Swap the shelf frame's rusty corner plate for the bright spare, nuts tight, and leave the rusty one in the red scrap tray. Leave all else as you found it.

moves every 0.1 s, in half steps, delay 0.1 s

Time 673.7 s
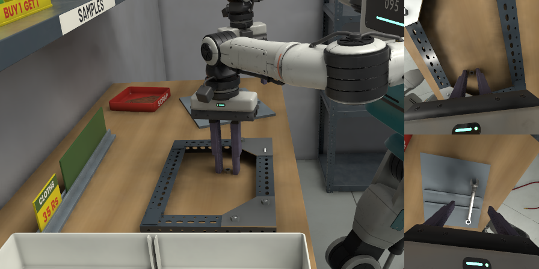C525 R524608565503600501596497527102e576542616 L505622465500600500404500529026e552551406

hold
L500500500500500500474
hold
hold
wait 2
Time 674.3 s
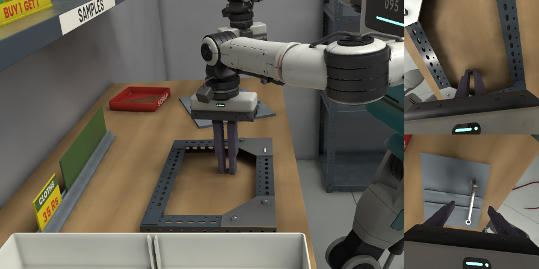C525 R524608565503600501596497527102e576542616 L505622465500600500404500529012e552551406

hold
L500494500500498500500
L500486500500492500500
L500476500500470500500
L500468500500436500500
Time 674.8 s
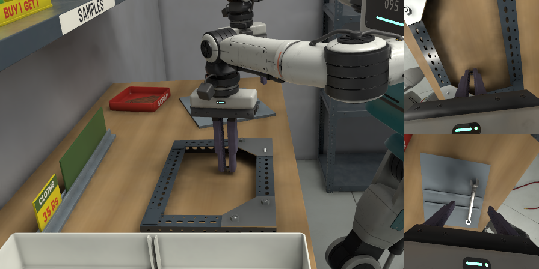C525 R524608565503600501596497527102e576542616 L505620465500600500403500523012e552550406

L500462500500412500500
L500460500500404500500
L502466500500402500500
L508472501500402500500
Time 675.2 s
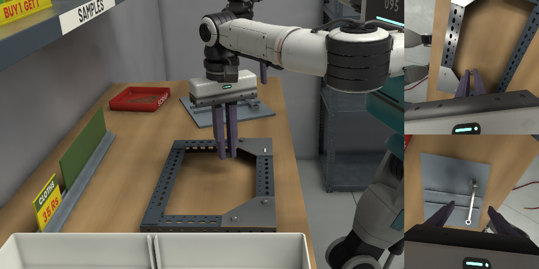C525 R524608565503600501596497527102e576542616 L505611465500600500409500459012e552547405

L516480504500402500500
L525488507500402500500
L531496507500402500500
L533500508500402500500
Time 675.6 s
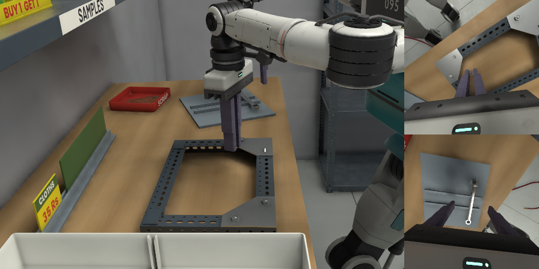C525 R524608565503600501596497527102e576542616 L510608466500600500460500408012e552545404

L535502508500402500500
L535502508500402498500
L535502508500402498500
L535502508500402498500
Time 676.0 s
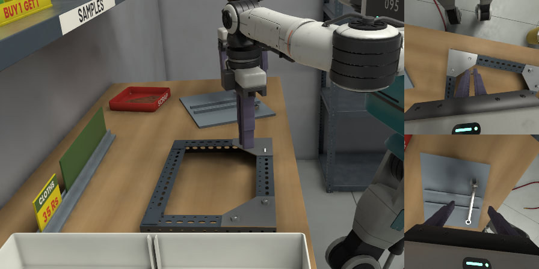C525 R524608565503600501596497527102e576542616 L517608468500600500532500405012e553545401

L535502508500402500500
L535502508500402500500
L527504507498422498500
L514508503500458498500
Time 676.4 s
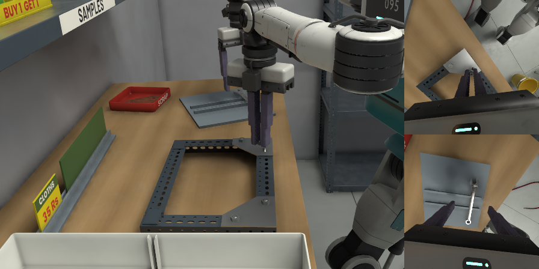C525 R524608565503600501596497527102e576542616 L525608469499600500586501450012e553545400

L506510501500486500500
hold
L500500500500500500500
hold
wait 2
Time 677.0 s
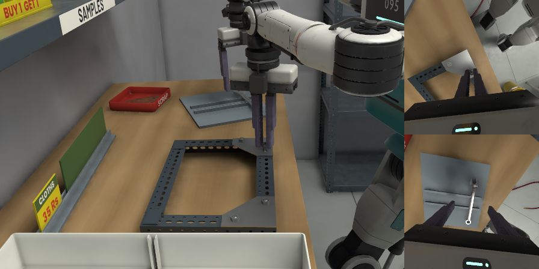C525 R524608565503600501596497527102e576542616 L526610470500600500592500460012e553546400

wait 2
L498502500
L498506500
L500508500
L500506500
L500506500
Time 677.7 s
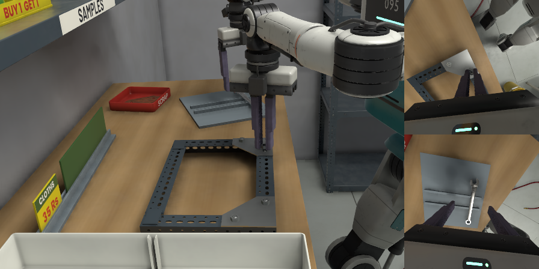C525 R524608565503600501596497527102e576542616 L526611470500600500592500460012e553546400

L500506500
hold
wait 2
L500502500500542500500
L500502500500584500500
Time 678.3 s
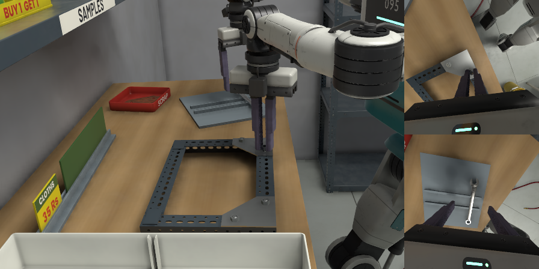C525 R524608565503600501596497527102e576542616 L526611470500600500592500460012e553547400

L500502500500600500500
L500502500500602500500
L500502500500602500500
L500502500500602500500
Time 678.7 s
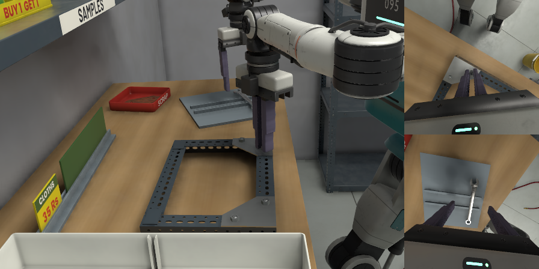C525 R524608565503600501596497527102e576542616 L526611470500600500545500411012e553547400

L500502500500602500500
L500502500500602500500
L500502500500602500500
L500502500500600500500
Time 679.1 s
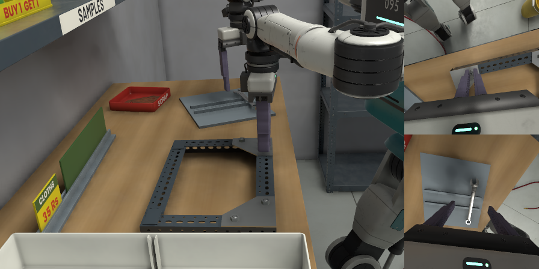C525 R524608565503600501596497527102e576542616 L526611470500600500461500408012e553547400

L500502500500600500500
L500502500500602500500
L500502500500602500500
L500502500500602500500
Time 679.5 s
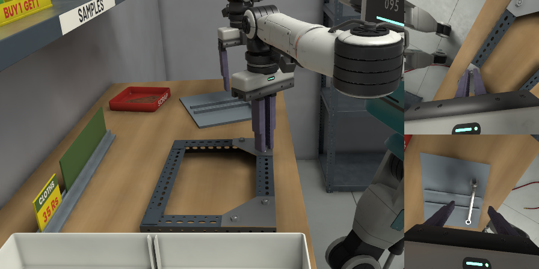C525 R524608565503600501596497527102e576542616 L526612470500600500412500452012e553547400

L500502500500602500500
L500502498500602500500
L500502498500602500500
L500502498498602500500
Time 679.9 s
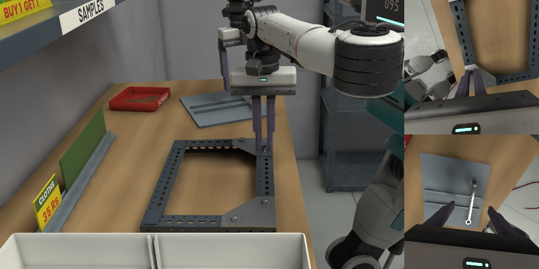C525 R524608565503600501596497527102e576542616 L526612470500600500404500526012e553547400

L500502498498602500500
L500502498500600500500
L500502498500600500500
L500502498498602500500
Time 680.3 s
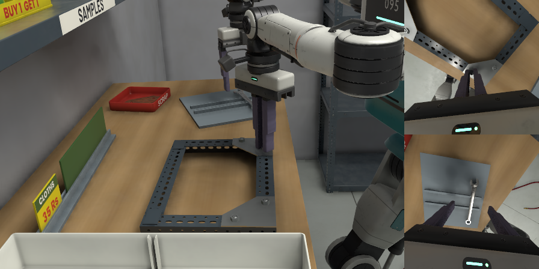C525 R524608565503600501596497527102e576542616 L526612470500600500449500586012e553546400

L500502498498602500500
L500502498500602500500
L500502498500602500500
L500502498498594500500
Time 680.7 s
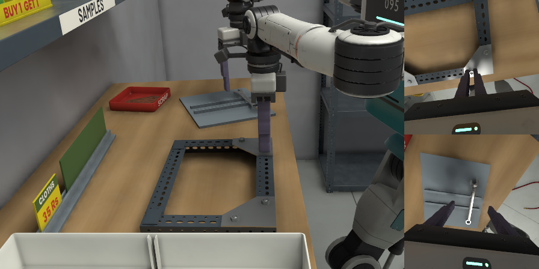C525 R524608565503600501596497527102e576542616 L526612470500600501532500595012e553546399

L500502500498558500500
L500502500500522500500
L500502500500504500500
hold
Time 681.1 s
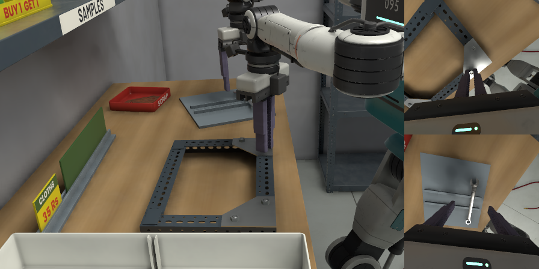C525 R524608565503600501596497527102e576542616 L526612470500600500563500577012e553546400

L500502500500498500510
L500502500500498500507
hold
hold
hold
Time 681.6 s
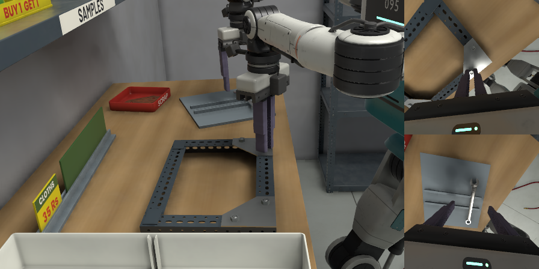C525 R524608565503600501596497527102e576542616 L526612470500600500563500577022e553546400

hold
L500500500500492500500
L500500500500452500500
L500500500500408500500
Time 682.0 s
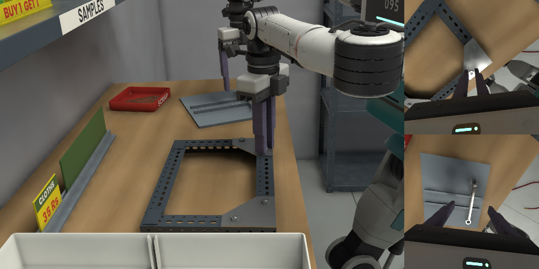C525 R524608565503600501596497527102e576542616 L526612470500600500561500579019e553546400

L500500500500388500500
L498500500500384500500
L498500500500384500500
L500498500500384500500
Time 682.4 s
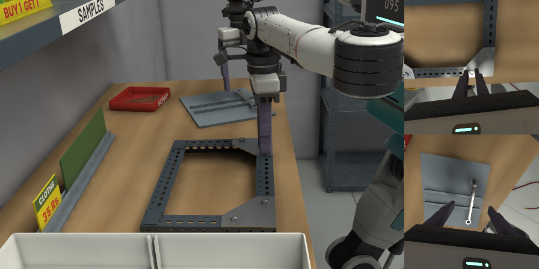C525 R524608565503600501596497527102e576542616 L526612470500600500489500599019e553547400

L500498502500384500500
L500500502500386500500
L500500500500386500500
L500500500500384502500
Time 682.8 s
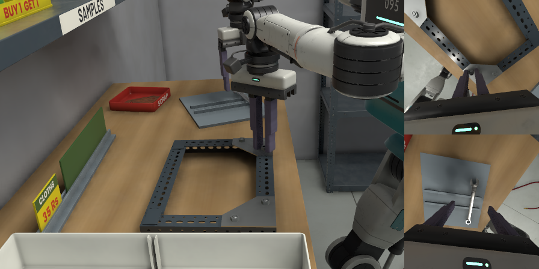C525 R524608565503600501596497527102e576542616 L526612470500600500417500556019e553547400

L500500500500384502500
L500500500500384500500
L500500500502384500500
L500500500502384500500e500494498
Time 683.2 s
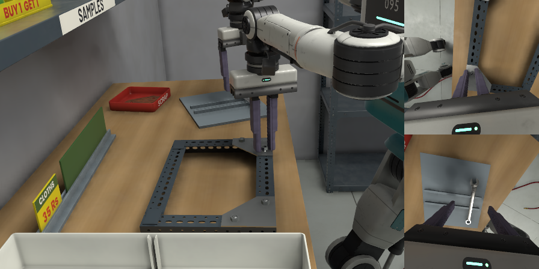C525 R524608565503600501596497527102e576542616 L526612470500600500404500472019e553547400

L500500500500384500500
L500500500500384500500
L500500500500384500500
L500500500500384500500
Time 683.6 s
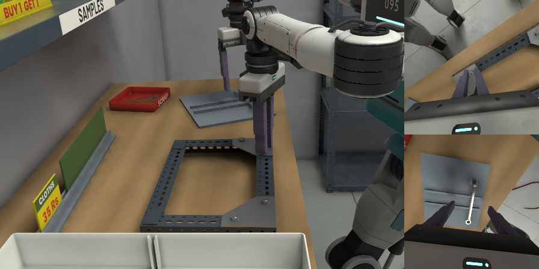C525 R524608565503600501596497527102e576542616 L526612470500600500460500409019e553547400

L500500500498384500500
L500500500498386500500
L500500500500386500500
L500500500500384502500
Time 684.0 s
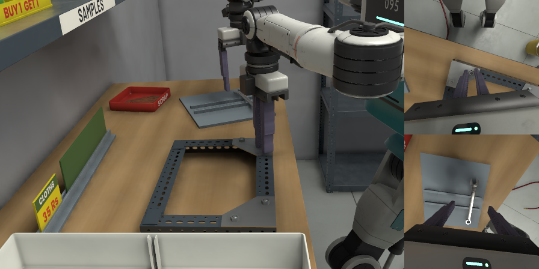C525 R524608565503600501596497527102e576542616 L526612470500600500544500410019e553547400

L500500500500384500500
L500498500500392500500
L500500500500432500500
L500500500500476500500
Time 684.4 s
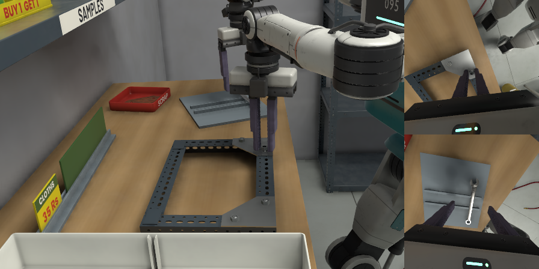C525 R524608565503600501596497527102e576542616 L526612470500600500596500474019e553547400

hold
hold
L500500500500500500481
hold
hold
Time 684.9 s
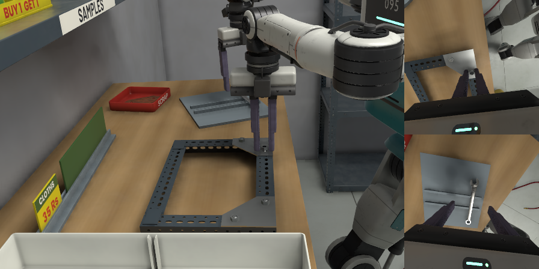C525 R524608565503600501596497527102e576542616 L526612470500600500599500484019e553547400

hold
L500500500500526500500
L500500500500568500500
L500500500500596500500
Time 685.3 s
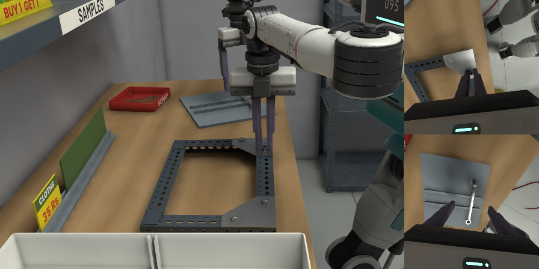C525 R524608565503600501596497527102e576542616 L526612470500600500597500477012e553547400

L500500500500604500500
L500500500500606500500
L500500500500608500500
L500500500500608500500
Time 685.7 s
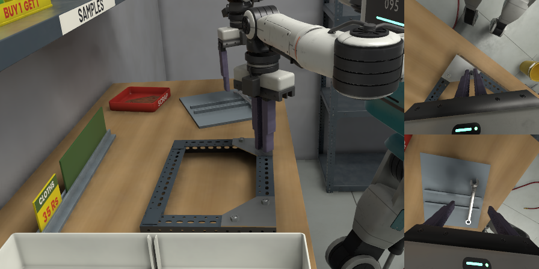C525 R524608565503600501596497527102e576542616 L526612470500600500555500417012e553547400

L500500500500606500500
L500500500500606500500
L500500500500606500500
L500500498500606500500
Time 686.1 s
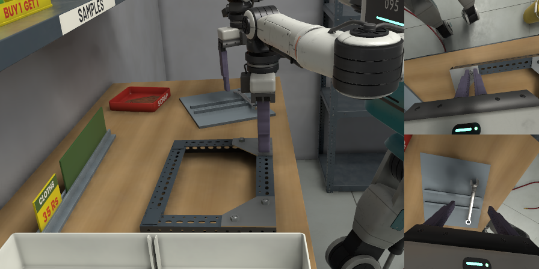C525 R524608565503600501596497527102e576542616 L526612470500600500478500403012e553547400

L500500498500608500500
L500500498500608500500
L500500498500606500500
L500500498498606500500
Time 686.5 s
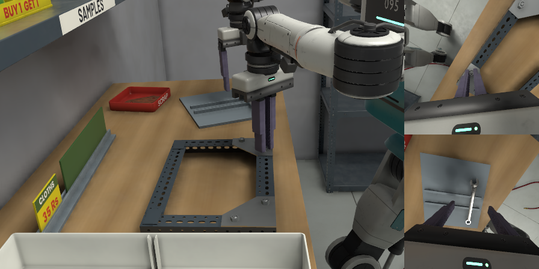C525 R524608565503600501596497527102e576542616 L526612470500600500414500449012e553547400

L500500498498606500500
L500500498500606500500
L500500498500606500500
L500500498498608500500
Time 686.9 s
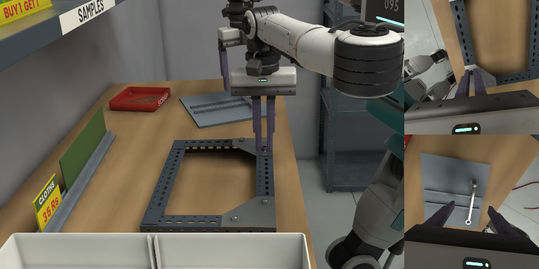C525 R524608565503600501596497527102e576542616 L526612470500600500403500526012e553547400

L500500498498608500500
L500500498498606500500
L500500498500606500500
L500500498500606500500
